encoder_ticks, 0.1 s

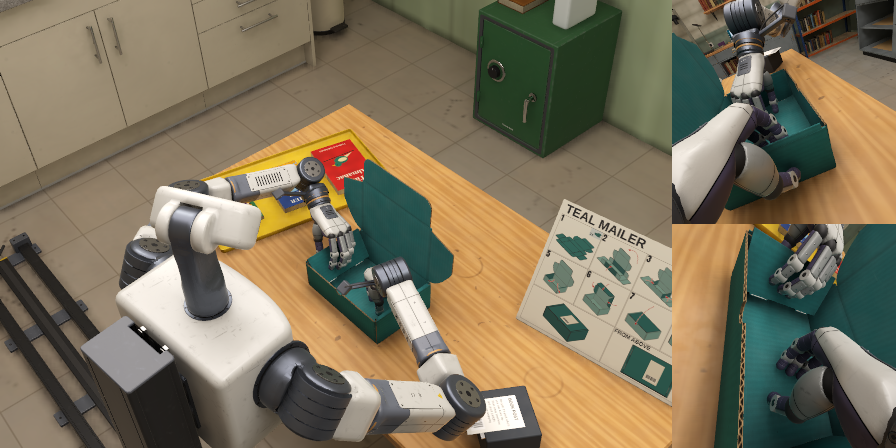R joints 49 17 -66 94 45 -63 10, 518 68 17, 0 0 -100, 56 83 0, 30, tips 15 25 124, 21 70 125, 4 69 125, -12 70 121, -27 72 109. L joints 62 42 -72 59 130 -90 -83, 521 228 48, -34 -25 -91, 9 95 -30, 32, tips 15 -25 124, 21 -69 125, 4 -76 125, -12 -76 122, -28 -72 109. Torso joints 680. Base. Camera -428 -854 1500, 49 54 -68, 70 -71 -6
2605,2243,1294,3114,2563,1332,2159,30,15,25,124,21,70,125,4,69,125,-12,70,121,-27,72,109,2752,2527,1224,2718,3522,1030,1103,32,15,-25,124,21,-69,125,4,-76,125,-12,-76,122,-28,-72,109,680,0,0,2048

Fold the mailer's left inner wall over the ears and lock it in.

2595,2243,1288,3102,2558,1344,2154,32,16,23,125,21,70,125,4,69,125,-12,70,121,-27,72,109,2751,2519,1222,2695,3518,1022,1091,23,15,-32,123,20,-65,124,4,-73,125,-12,-75,122,-28,-70,109,679,0,0,2048
